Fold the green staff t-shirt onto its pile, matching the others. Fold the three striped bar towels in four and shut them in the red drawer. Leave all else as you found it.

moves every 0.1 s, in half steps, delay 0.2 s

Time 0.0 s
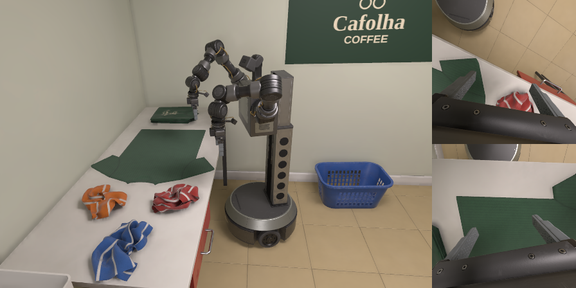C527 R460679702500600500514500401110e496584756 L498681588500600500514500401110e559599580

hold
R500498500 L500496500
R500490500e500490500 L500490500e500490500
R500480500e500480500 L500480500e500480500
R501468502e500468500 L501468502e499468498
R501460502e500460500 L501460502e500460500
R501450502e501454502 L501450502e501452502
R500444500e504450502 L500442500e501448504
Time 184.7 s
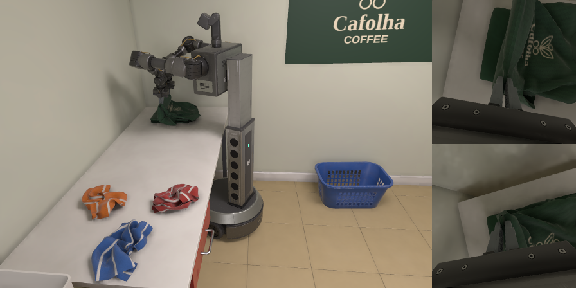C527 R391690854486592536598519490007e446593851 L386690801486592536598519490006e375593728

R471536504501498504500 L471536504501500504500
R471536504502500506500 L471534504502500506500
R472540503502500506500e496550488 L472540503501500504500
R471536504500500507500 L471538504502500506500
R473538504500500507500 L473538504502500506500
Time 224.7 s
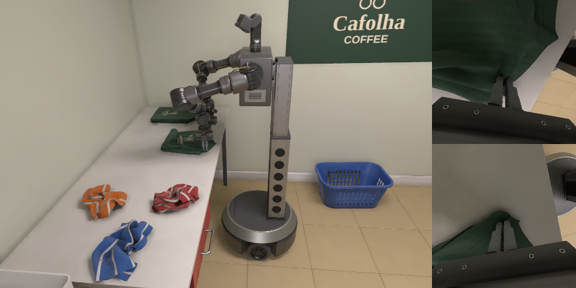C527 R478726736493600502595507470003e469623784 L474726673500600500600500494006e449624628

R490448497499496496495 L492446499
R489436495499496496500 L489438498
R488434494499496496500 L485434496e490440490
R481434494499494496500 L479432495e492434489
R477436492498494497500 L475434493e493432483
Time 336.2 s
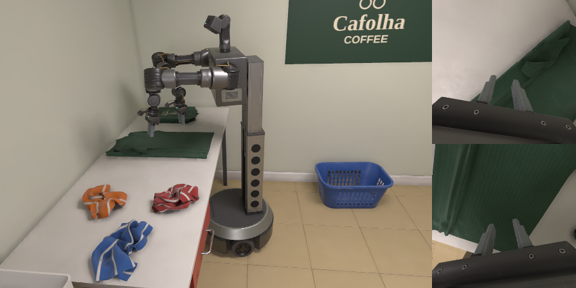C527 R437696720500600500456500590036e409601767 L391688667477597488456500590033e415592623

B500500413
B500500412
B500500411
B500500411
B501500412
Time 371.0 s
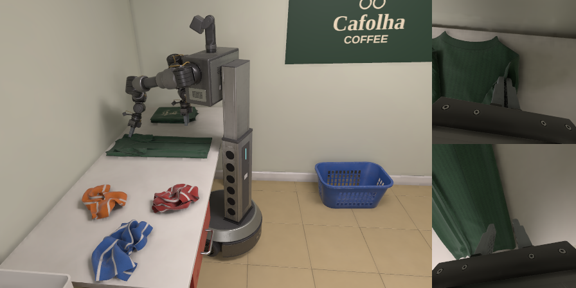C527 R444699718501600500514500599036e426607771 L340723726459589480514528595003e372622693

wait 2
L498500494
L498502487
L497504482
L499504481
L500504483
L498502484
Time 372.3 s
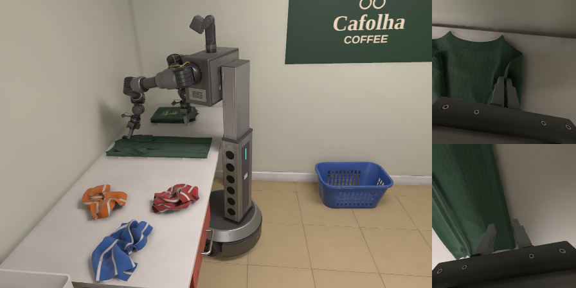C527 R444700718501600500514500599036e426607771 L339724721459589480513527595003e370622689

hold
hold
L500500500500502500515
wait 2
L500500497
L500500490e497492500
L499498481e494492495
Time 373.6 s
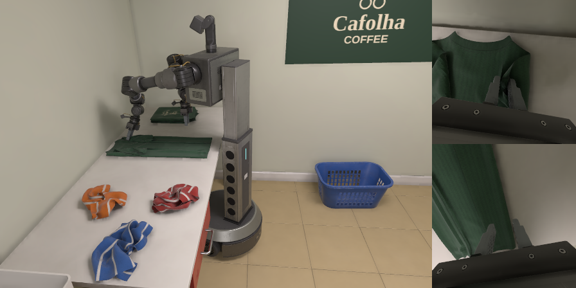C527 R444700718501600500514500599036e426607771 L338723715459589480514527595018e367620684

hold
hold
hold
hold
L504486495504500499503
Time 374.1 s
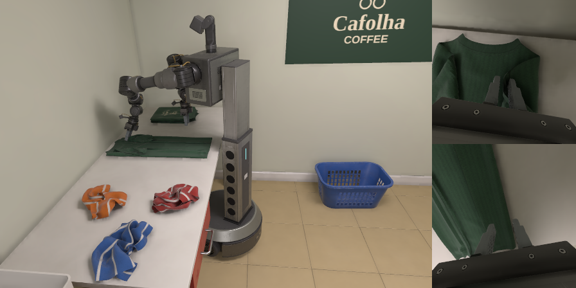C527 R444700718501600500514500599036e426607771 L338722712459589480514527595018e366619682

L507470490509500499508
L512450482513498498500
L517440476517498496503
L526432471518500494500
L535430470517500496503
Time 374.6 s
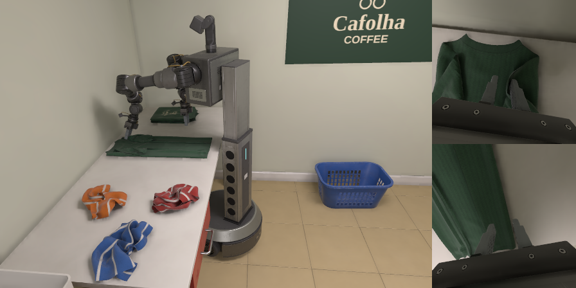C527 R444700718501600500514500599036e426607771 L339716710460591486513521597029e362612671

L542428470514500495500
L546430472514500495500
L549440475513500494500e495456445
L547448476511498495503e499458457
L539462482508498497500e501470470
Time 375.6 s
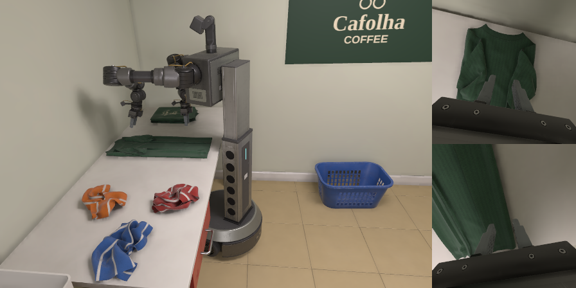C527 R444699718501600500514500599036e426607771 L356691699466594504514501599035e359595649

hold
B498500501
B491500505
B481500511
B470500517
B461499523
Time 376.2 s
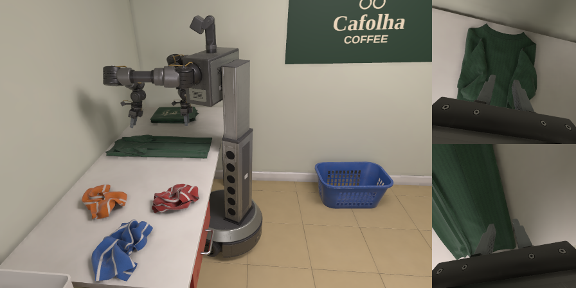C527 R445700717501600500514500599036e429607768 L357691698467594504513501599035e362595645

B452499528
B445498531
L503498498 B439498533
B434498537
B430498538
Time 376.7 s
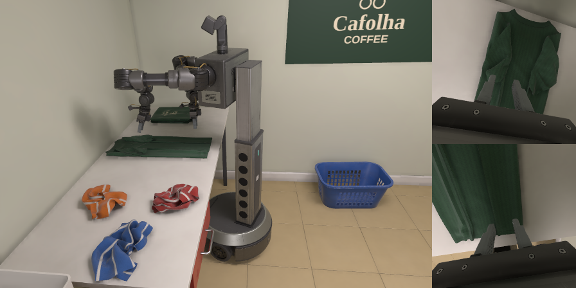C527 R464700700501600500504500600036e444607748 L379691672466594501504501600035e391595619

B429497540
B429497541
R500500500 B430497539
B432498536
L500500503 B436498534
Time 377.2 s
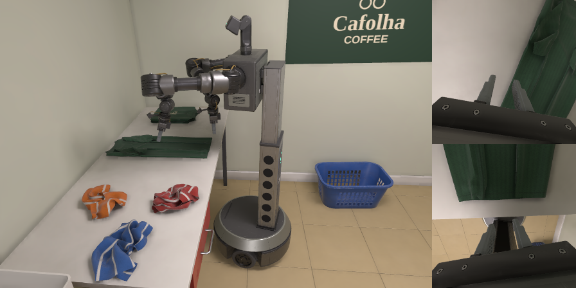C527 R500699676500600501488499599036e470607722 L420691635466594496488500599035e435595587

B443498531
B449498529
B458499523
B467499517
L495502503 B478499512
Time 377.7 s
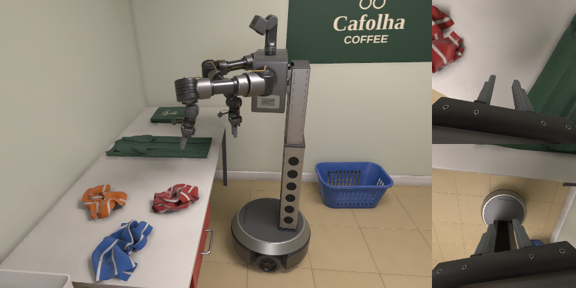C527 R526699663500600501478499598036e492607705 L451690614467594492478500598035e473595567

B488500507
hold
hold
R497500502 L497502502
hold
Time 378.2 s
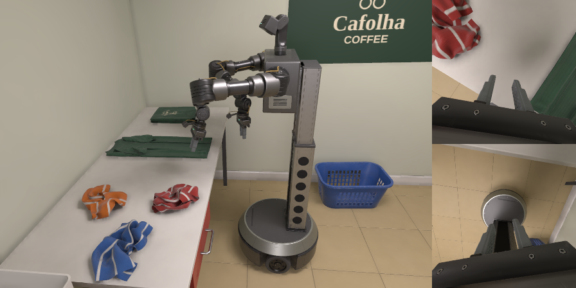C527 R533700660500600501476500597036e497607702 L460691609467594491475501597035e481595563

hold
hold
hold
hold
R493500505500506500500 L501502504499506498500
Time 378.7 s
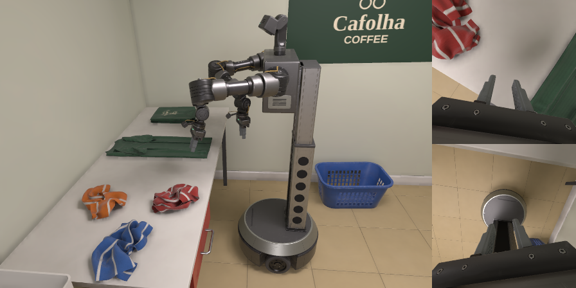C527 R534699660500600501475500597036e497607702 L460691609467594491475501597035e481595563

R490500510500512500500 L504502509497512500500
R484502516498520501500 L507504517496518498500
R481504521498524501500 L508506521496524498500
R474504526498528501500 L507508524495528496500
R473504527498530501500 L509508526495532496500
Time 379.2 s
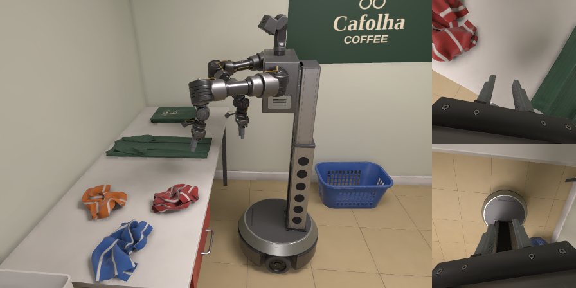C527 R531700662500600500485500599036e496608707 L461692611468594492484503599035e481596565

R473504527498532501500 L511508526495532496500
R475504527500532503500e494486529 L511508526495532496500
R474502526500532503500e495474523 L510508525495532496500
R473502527498532501500e495476531 L510508525495532496500
R473504527498534501500 L510508525495532496500
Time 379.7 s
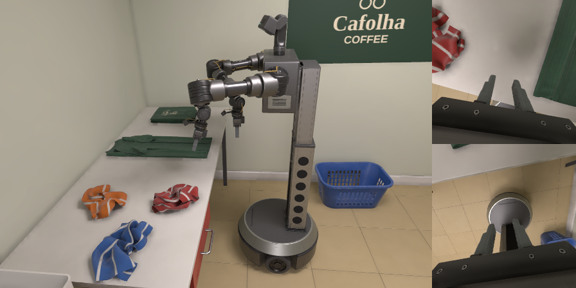C527 R524701669498600499512501599036e494606715 L463694618469595496511508599035e479598568

R473504527498532501500 L510508527495530496500
R473504527498532501500 L510508527495530496500
R473504527498532501500 L510508525493532497500
R473504527498532501500 L512508523493532497500
R473502527500532503500 L510508525495532496500e492496523
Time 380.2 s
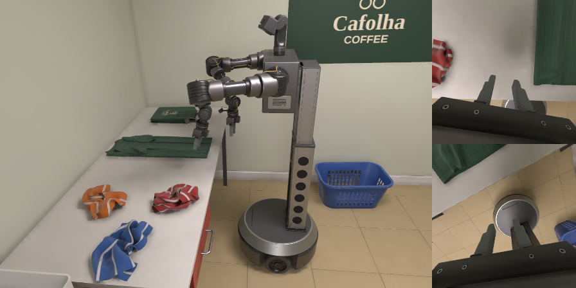C527 R517702676497600498542503591036e493605725 L466696625472596500541512591035e478599572

R473502527500532503500 L510508525495530496500e493498522
R473504527498532501500 L510508525495532496500
R473504527498532501500 L513510525494532495500
R473502527498532501500 L510508525495532496500
R473504527500532503500 L510508525495530496500
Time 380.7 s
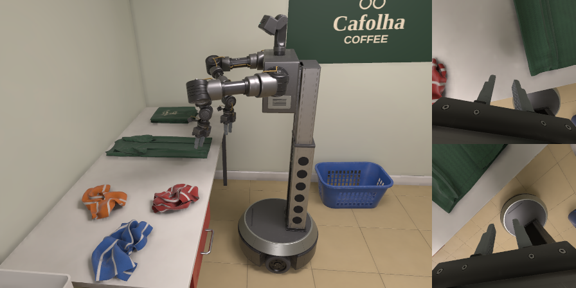C527 R510703683495600498565504576036e493606734 L468698631475597502564515575035e477600578

R473504527500532503500 L510508525495532496500
R473504527498532501500 L510508525495532496500
R473502527498532501500 L510508525495532496500
R473504527498532501500 L510508525493530497500
R473504527500532503500e503494525 L511508526493532497500
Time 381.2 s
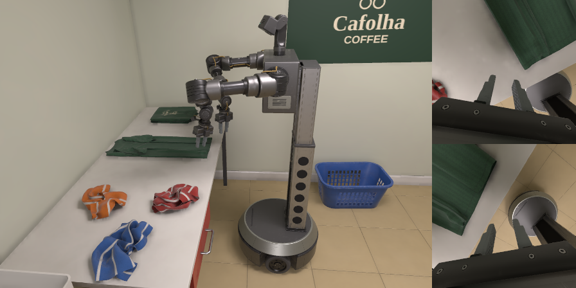C527 R503703689494600499582506557036e494606743 L470700636479598504581515557035e475601583

R473504527498532501500 L512508523495532496500
R473502527498532501500 L512508523495532496500
R473502527497532502500 L511508522494530495500
R473504527498532504500 L510508525494530495500
R474504529500532503500 L510508525495532496500
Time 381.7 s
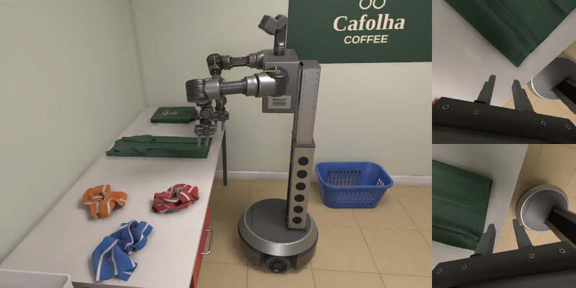C527 R496704696492600499594508532036e496606750 L473702642483598504594515531035e474602590

R473504527498532501500 L511510526495532496500e496498532
R473502527498532501500 L509508523495532496500
R474504526498532501500 L509508523495530496500
R476504525498530501500 L510506520496528498500
R478502521498526501500 L508506519496524498500
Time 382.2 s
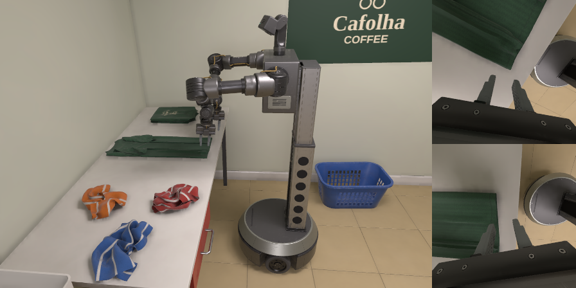C527 R490705702490600500599510504036e497607756 L476704649488599503599512504035e474602597

R482500516500520503500 L508504514496520498500
R488500511501512502500 L505504511496514498500
R495500506500506500500
R498500501 L500500500500502500500
hold
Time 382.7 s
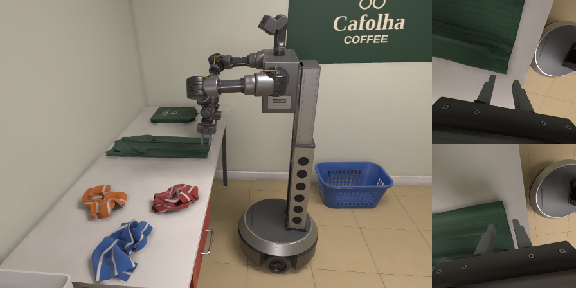C527 R485706707490599502599511487036e498608759 L477706652490599501598510486035e474603602

hold
L500500500
hold
R500502500 L498502501
R494516502 L495516503
R490532503501500502500 L491532504501500502503
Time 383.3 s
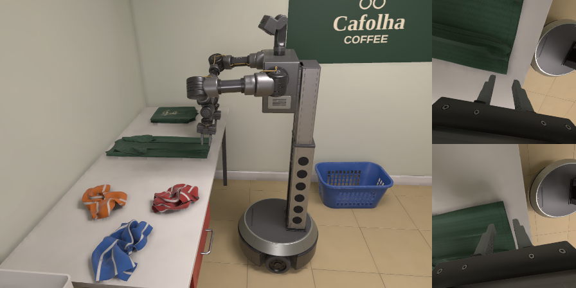C527 R485706707490599501599510486036e498608759 L477706652490599502598510486035e474603602

R486554505 L486554505500500503500
R486568505500500503503e503544490 L483568504500500503500
R491574504500502503500 L489572505
R494568502 L494568502
R500556500 L500554500501500502500
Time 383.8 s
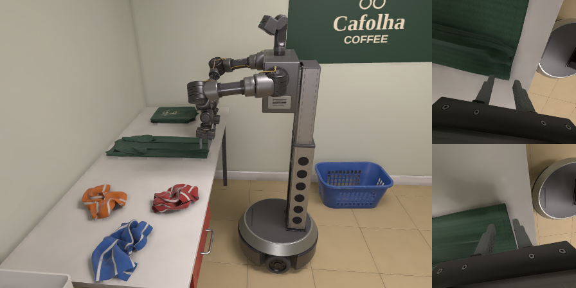C527 R482719708488599502598512486036e499617757 L474719654489599501598511486038e475613604

R500538500 L502538499
R502520499 L500520500
hold
R500504500
hold
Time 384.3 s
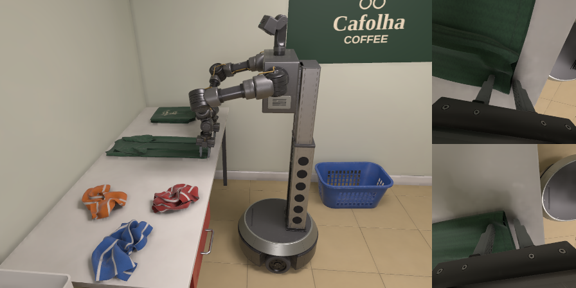C527 R482727708488599502598512486038e500623756 L474727654488599502598512486038e476619605

hold
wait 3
R497504500500500500494 L498504501500500500494
R496504501500500500489 L494504502500500500490
R491504501 L491504501
R488504501501500502487 L490504503501500502492
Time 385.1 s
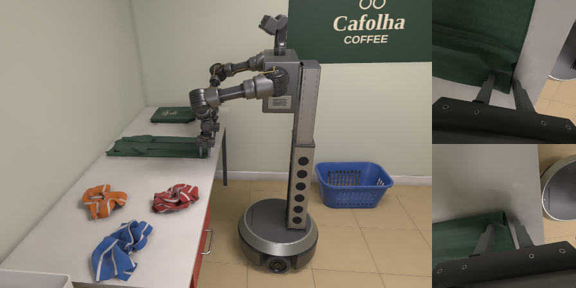C527 R482727708489599502598512486035e500623756 L474728654488599501598512486028e476620606

R488502501 L491504501
R491502501500500500493 L493504500500500500495
R491504501 L493504500
R491504504500500500494 L493504500499500498494
R491504501 L490504500
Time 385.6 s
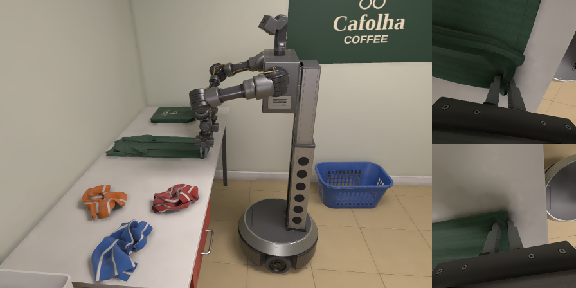C527 R480728708488599502598512486016e500623755 L472728654487599502598513486016e476619606

R492504503500500500497 L490504500500498500496
R491504501 L490506500
R491504501 L491506501
R494504502
hold
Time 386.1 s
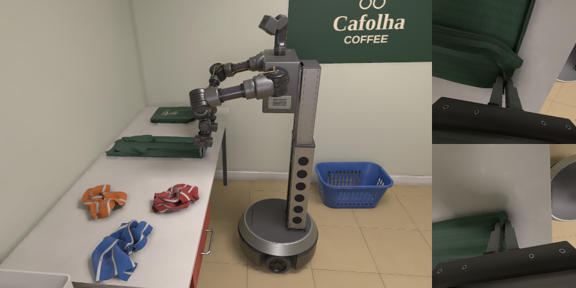C527 R478727708487599502598513486007e500623755 L470727654487599502598513486007e476619606

hold
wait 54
R498494501500500497500 L499494498499500496500
R501484502499500496500 L502484499498500494500
R506474498499500491495 L506474498500500493500
R514470500497500490500 L513470498499500491500
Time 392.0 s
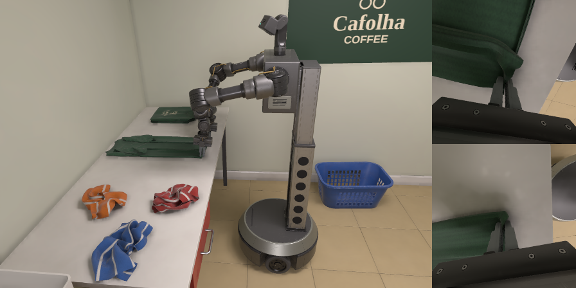C527 R478726708489599502598511486006e499622755 L470726654490599501599510486006e476618606

R525474497499500491500 L524474495499500491500
R535484497499500491500e499486506 L537484496499500491500
R543492494499500491500 L543492494499500491500
R543494494499500491500 L543494494499500491500
R540498494500500493500 L538498495e500498500
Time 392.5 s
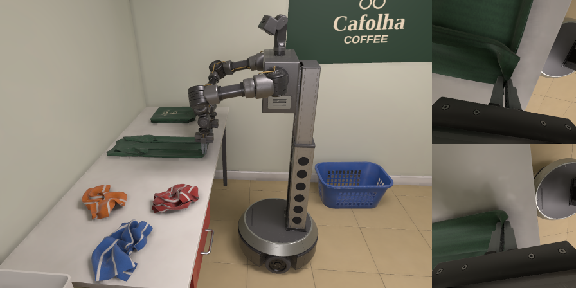C527 R485721707497600500599503486004e499618757 L477721653497600500599503486006e475615604

R530500498 L529498496499500496500e500496503
R519500499 L518500497
hold
hold
L500500500
